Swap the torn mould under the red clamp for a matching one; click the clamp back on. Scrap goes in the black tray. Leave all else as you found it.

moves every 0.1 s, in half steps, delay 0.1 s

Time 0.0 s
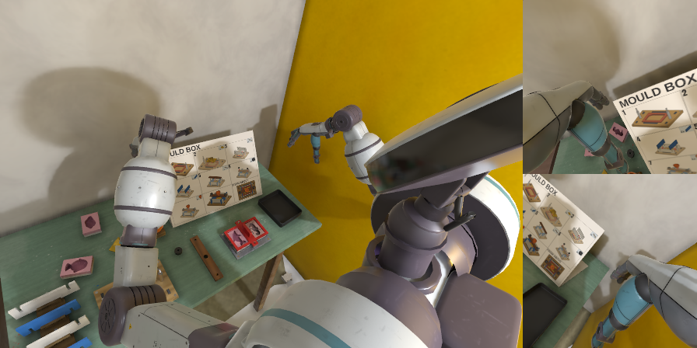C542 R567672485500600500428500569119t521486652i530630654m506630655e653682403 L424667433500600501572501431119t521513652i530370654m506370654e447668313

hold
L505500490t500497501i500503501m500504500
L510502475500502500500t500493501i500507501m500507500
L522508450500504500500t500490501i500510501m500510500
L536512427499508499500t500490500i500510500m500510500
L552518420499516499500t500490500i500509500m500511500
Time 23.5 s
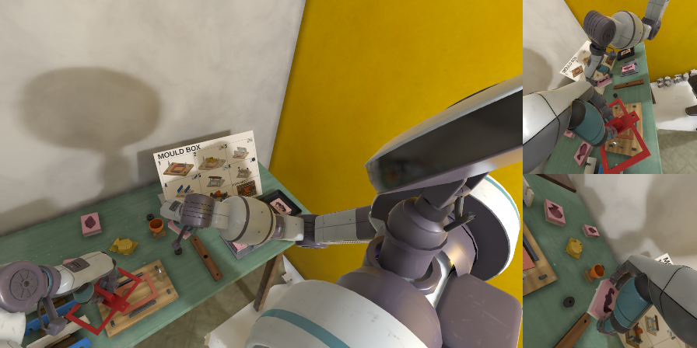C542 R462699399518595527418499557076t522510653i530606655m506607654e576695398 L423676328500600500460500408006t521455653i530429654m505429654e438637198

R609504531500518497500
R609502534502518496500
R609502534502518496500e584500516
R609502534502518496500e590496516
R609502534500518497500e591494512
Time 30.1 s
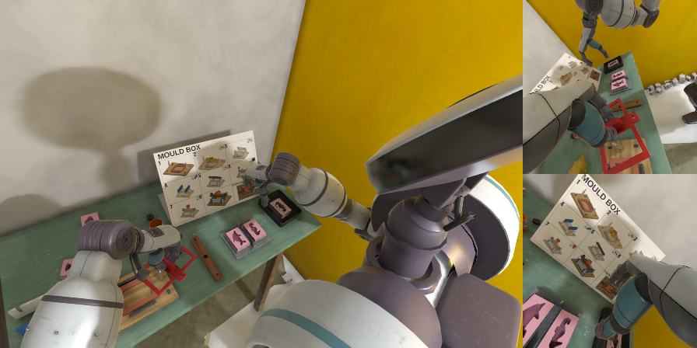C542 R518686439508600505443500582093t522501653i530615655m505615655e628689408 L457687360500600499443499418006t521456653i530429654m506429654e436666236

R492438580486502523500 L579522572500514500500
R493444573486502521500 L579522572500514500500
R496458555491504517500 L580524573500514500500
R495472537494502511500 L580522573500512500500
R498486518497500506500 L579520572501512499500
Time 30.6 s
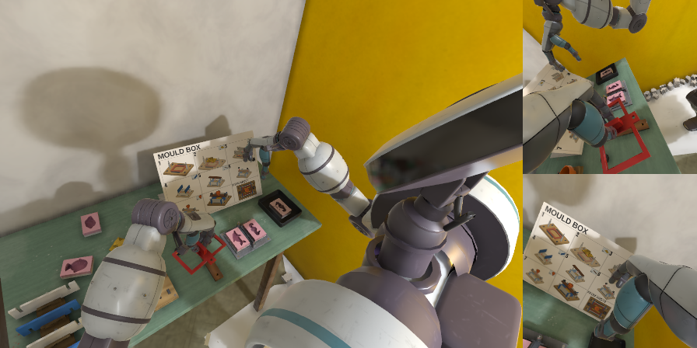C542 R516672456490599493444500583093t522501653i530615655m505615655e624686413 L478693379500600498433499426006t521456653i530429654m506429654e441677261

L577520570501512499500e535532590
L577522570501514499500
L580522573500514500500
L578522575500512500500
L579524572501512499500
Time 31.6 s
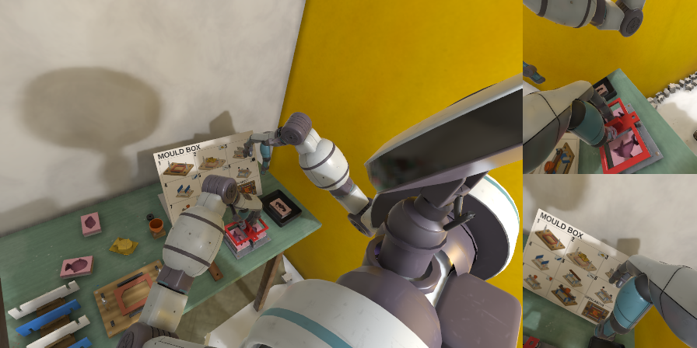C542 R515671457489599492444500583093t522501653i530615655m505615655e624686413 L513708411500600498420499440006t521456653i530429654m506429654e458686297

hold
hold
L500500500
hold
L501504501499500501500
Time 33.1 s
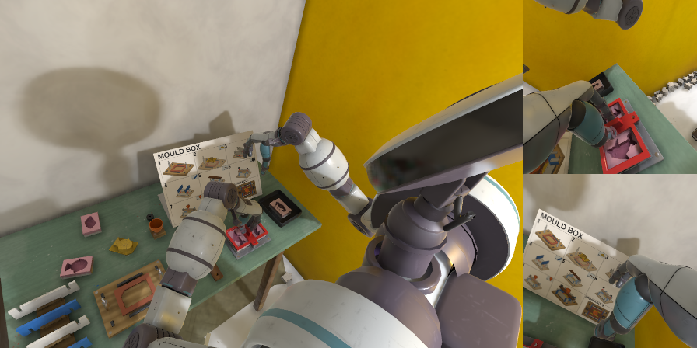C542 R515671457489599492444500583093t522501653i530615655m505615655e624686413 L513715411500600496420498440006t521456653i530430654m506429653e459687297

L500516500
L500520500t501480493m501507497
L499526499
L499530499t503477492i500512495m500506498
L500532500
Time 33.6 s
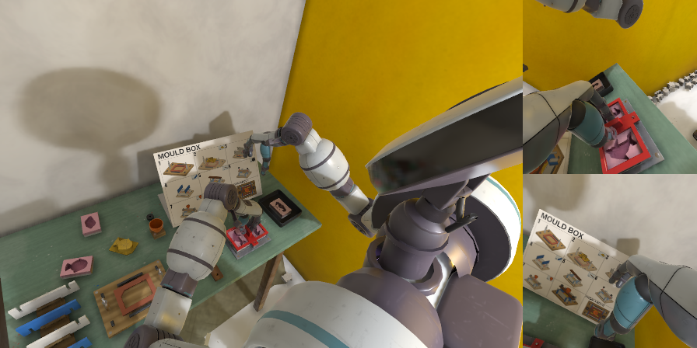C542 R515671457489599492444500583093t522501653i530615655m505615655e624686413 L513716411500600496420498440006t521457653i530430654m506430653e459687296

R498502504 L499500501
R498502504 L499500501
hold
hold
hold
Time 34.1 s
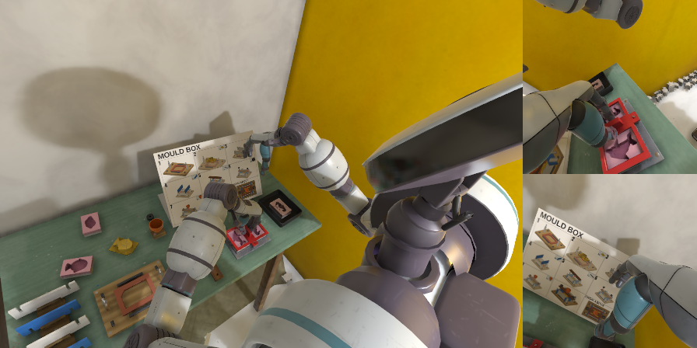C542 R515672457489599492444500583093t522501653i530615655m505615655e624686413 L513716411500600496420498440006t522456653i530430653m505430653e459687297

hold
L500498500
L500496500
L500496500
hold
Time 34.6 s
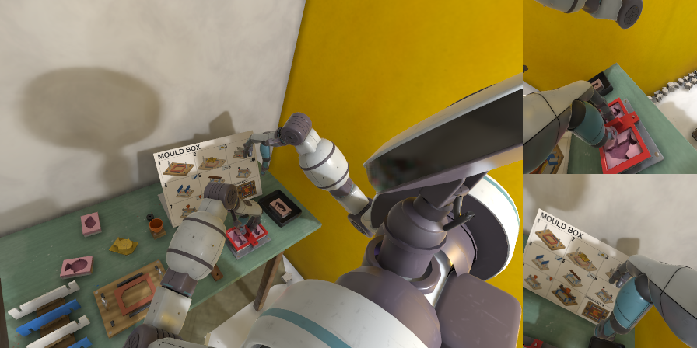C542 R515671457489599492444500583093t522501653i530615655m505615655e624686413 L513716411500600496420498440007t521456653i530430654m505429654e459687296

hold
hold
L500500500
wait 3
Lt502480493i499511496
Lt501492498i500505499m500503499
Lt500501500i501500500m500499500
Li500499500
Lm500499500
Lt500500499i500499500m500499500
Lt500502500i500498500m500498500
Lt500506500i500493500m500492500
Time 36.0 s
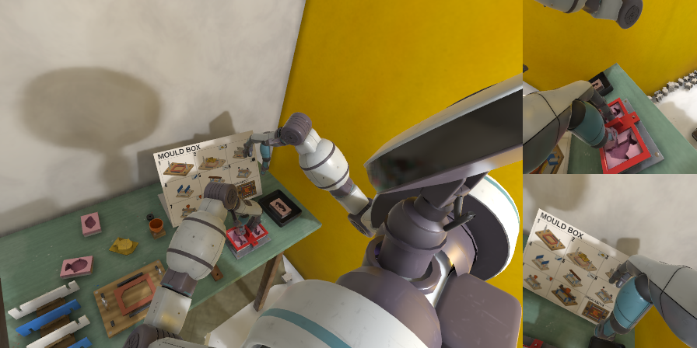C542 R515671457489599492444500583093t522501653i530615655m505615655e624686413 L513716411500600496420498440011t521459653i530428654m505428654e459687296

Lt500507500i500492500m500492500
Lt500505500
Lt500502500
hold
hold
L500486500
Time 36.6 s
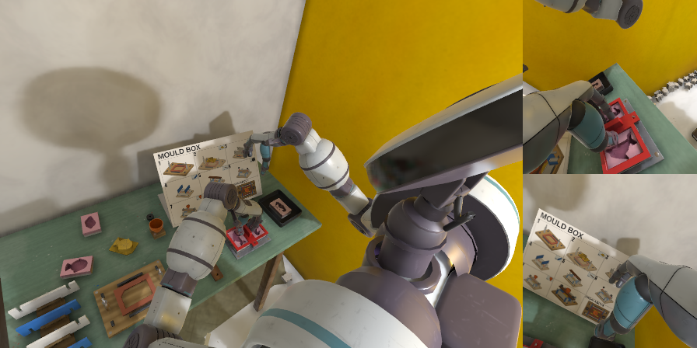C542 R515671457489599492444500583093t522501653i530615655m505615655e624686413 L513716411500600496420498440026t521466653i530419654m505419654e459687296

L500470500
L497444500
L496428496
L487414485
L474412475503500500500
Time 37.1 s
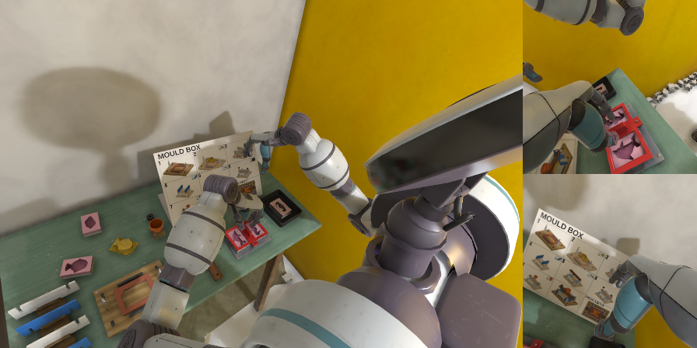C542 R515671457489599492444500583093t522501653i530615655m505615655e624686413 L512703411500600496420498440026t521466653i530419654m505419654e455683299

L464422463
L458436457504500499500
L464456463
L474472475
L488486487500500500500
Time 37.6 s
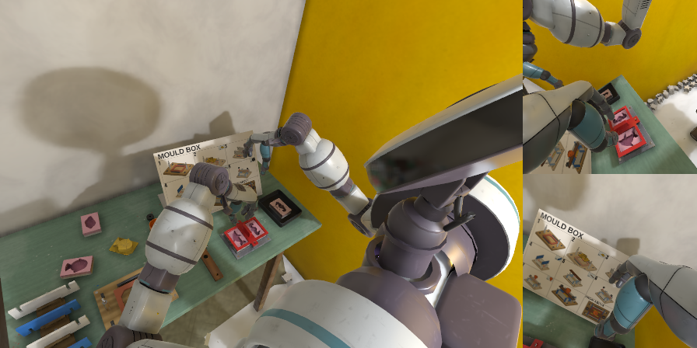C542 R515671457489599492444500583093t522501653i530615655m505615655e624686413 L504686401500600500420500440026t521466653i530419654m505419654e447678293

hold
hold
hold
hold
hold
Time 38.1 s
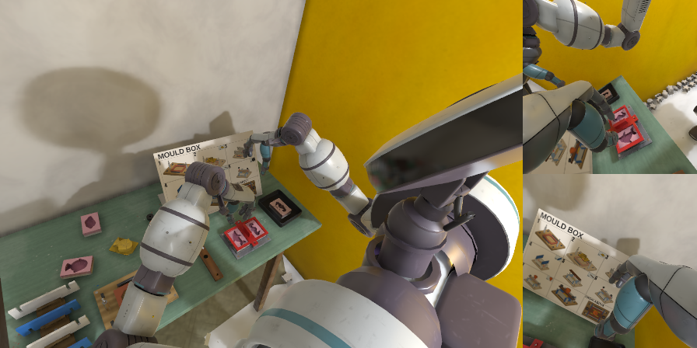C542 R515671457489599492444500583093t522501653i530615655m505615655e624686413 L503685400500600500420500440026t521466653i530419654m505419654e447678292

hold
hold
hold
hold
hold
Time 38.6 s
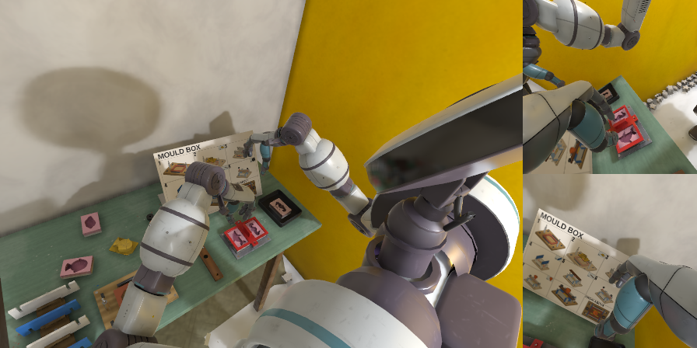C542 R515671457489599492444500583093t522501653i530615655m505615655e624686413 L503685400500600500420500440026t521466653i530419654m505419654e447678292

done
